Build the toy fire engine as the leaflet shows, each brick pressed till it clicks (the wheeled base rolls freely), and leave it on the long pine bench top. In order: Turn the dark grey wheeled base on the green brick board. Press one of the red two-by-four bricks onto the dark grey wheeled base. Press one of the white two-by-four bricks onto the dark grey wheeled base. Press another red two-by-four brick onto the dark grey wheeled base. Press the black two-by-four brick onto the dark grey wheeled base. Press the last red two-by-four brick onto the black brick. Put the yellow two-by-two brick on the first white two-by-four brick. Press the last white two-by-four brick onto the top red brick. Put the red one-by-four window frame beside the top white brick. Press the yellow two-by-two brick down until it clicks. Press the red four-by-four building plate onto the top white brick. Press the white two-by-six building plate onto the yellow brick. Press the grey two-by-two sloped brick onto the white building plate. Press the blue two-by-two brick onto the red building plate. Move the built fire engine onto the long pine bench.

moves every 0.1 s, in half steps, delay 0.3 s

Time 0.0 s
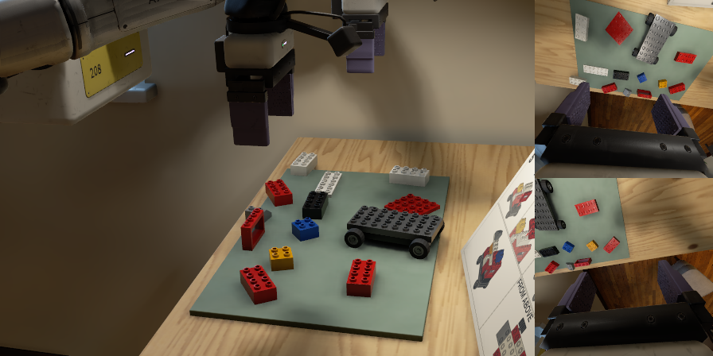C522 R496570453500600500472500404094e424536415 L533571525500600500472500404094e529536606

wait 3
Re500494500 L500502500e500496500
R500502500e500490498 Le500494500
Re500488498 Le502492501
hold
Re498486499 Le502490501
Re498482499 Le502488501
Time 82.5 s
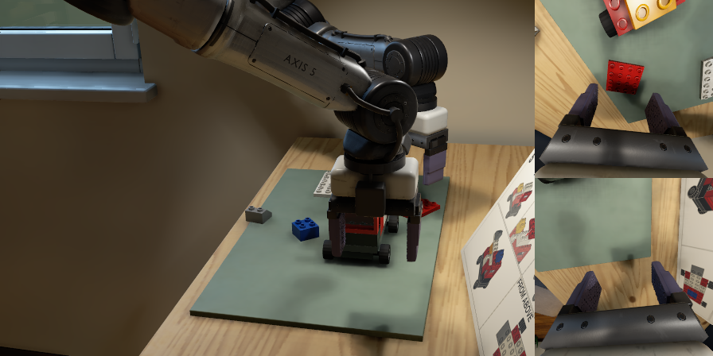C522 R526610450500600500597500474077e461518431 L551619527499600500437500578077e509573597

hold
hold
hold
L502526500
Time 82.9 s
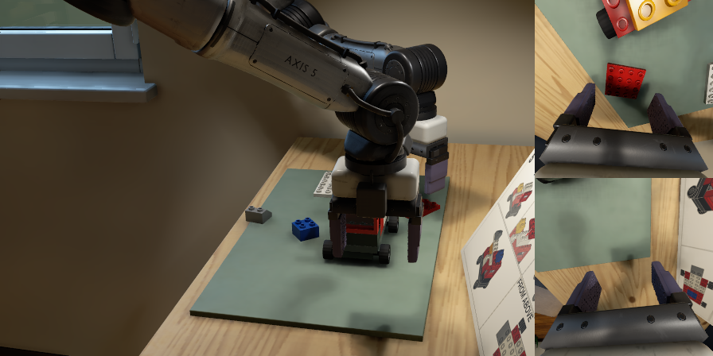C522 R527610450500600500597500474077e461518431 L551622527500600500437500578080e508573596

L502550500
L498556500
L498544499
L500526500
hold
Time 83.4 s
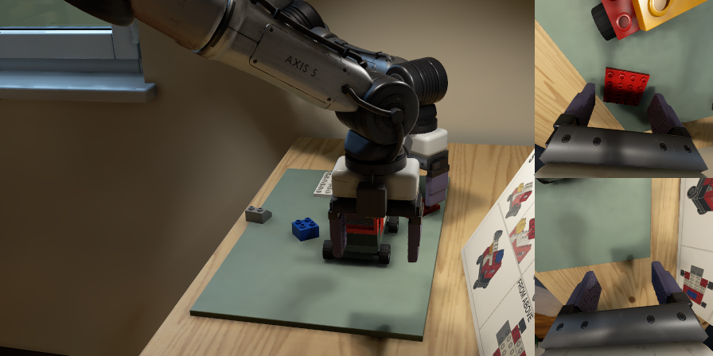C522 R527610450500600500597500474077e461518431 L552627527500600500437500578080e508573595

hold
L500500500500498500470
hold
hold
hold
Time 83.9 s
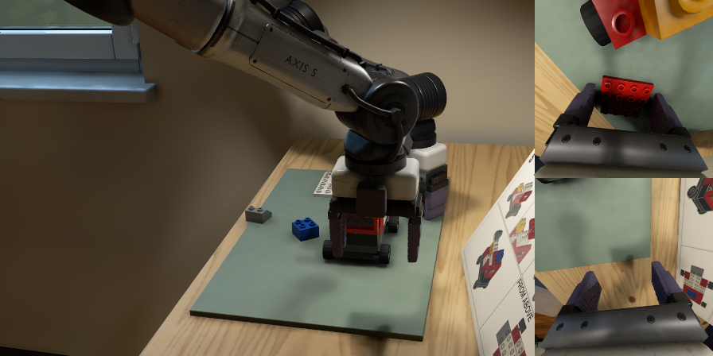C522 R527610450500600500597500474077e461518431 L552633527500600500437500578080e507573594

hold
hold
hold
hold
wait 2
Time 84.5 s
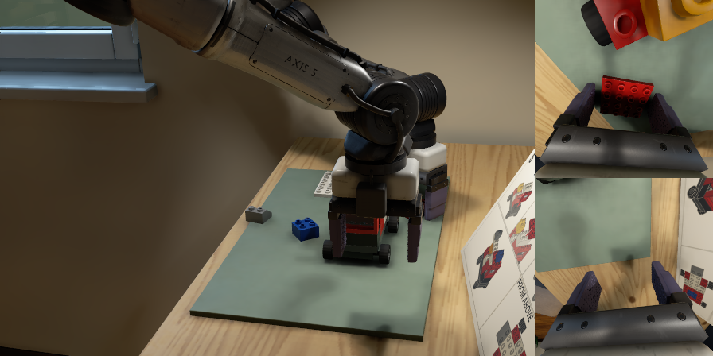C522 R527610450500600500597500474077e461518431 L551633527500600500436500577080e507573594

hold
hold
hold
hold
